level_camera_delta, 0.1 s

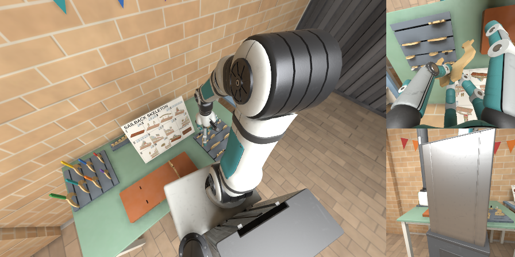R 74 654 438, 10 99 -2, -90 10 42, 2, tips 0 -9 146, 89 -29 145, 6 7 147, -5 7 147, -89 -29 145. Base. Camera 913, 0 83 56, 100 0 0

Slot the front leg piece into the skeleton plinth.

R443499477499485498515t501524482i500500500m485483484r516477479l500500500 B500500500
